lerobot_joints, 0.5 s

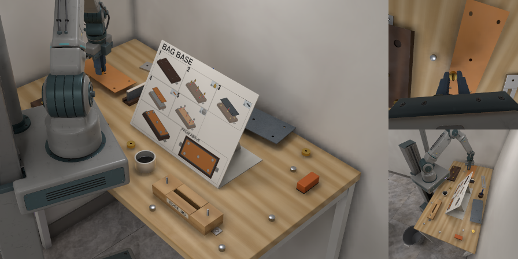R joints -68 45 -2 102 2 33 -63, 271 476 78, 1 1 -100, 80 61 1, 16. Torso joints 600. Base. Camera -165 -1284 1202, 33 72 -62, 91 -41 0
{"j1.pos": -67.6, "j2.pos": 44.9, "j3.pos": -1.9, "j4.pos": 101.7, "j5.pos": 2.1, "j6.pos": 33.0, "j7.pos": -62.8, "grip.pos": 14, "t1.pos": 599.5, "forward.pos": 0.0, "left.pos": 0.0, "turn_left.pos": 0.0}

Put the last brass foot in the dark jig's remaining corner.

{"j1.pos": -81.4, "j2.pos": 41.7, "j3.pos": -3.2, "j4.pos": 110.4, "j5.pos": 5.0, "j6.pos": 27.9, "j7.pos": -49.7, "grip.pos": 0, "t1.pos": 598.6, "forward.pos": 0.0, "left.pos": 0.0, "turn_left.pos": 0.0}
